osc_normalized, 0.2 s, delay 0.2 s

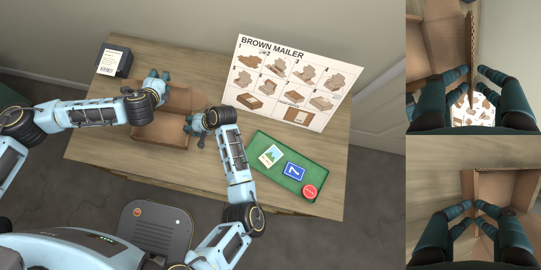R 516 -143 896, 0 47 -88, -1 88 47, 4, tips 19 -10 131, 19 10 131, -19 10 131, -19 -10 131. L 593 -32 1074, 71 3 -70, 70 3 71, 14, tips 19 14 130, 19 -16 130, -19 -16 130, -19 14 130. Base. Camera 238 -248 1840, 27 6 -96, 22 -97 0

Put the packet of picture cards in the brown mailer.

[0.000, 0.000, 0.000, 0.000, 0.000, 0.000, 1.00, 0.000, 0.000, 0.000, 0.000, 0.000, 0.000, 0.000, 0.000, 0.000, 0.000, 0.000, 0.000, -0.033, -0.002, 0.047, -0.002, 0.026, 0.002, 0.54, 0.000, 0.000, 0.000, 0.000, 0.000, 0.000, 0.000, 0.000, 0.000, 0.000, 0.000, 0.000, 0.000, 0.000, 0.000]
